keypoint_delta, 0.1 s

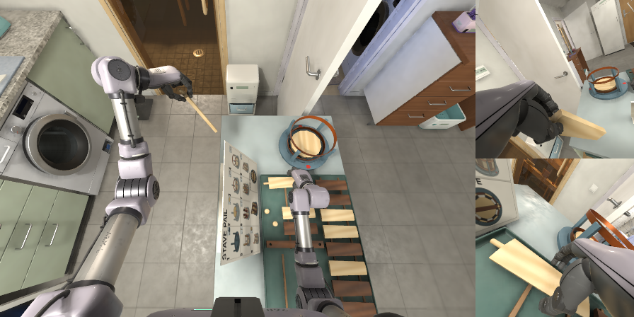R 265 822 196, 0 100 0, -4 0 100, 64, tips 15 7 124, 24 86 126, 5 87 125, -11 40 66, -27 38 59. L -185 488 429, 31 95 6, -75 28 -59, 9, tips 15 -35 124, 22 -60 125, 5 -60 125, -12 -43 55, -28 -40 51. Base. Head 0 69. Camera 856, 0 93 36, 100 0 0

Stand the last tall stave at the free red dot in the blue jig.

R500507500500499496500499505t500500500i500500500m500500500r500500500l500500499 L500500500507497505493502494t502483494i499509497m500509496r500500500l500500500 B500500500
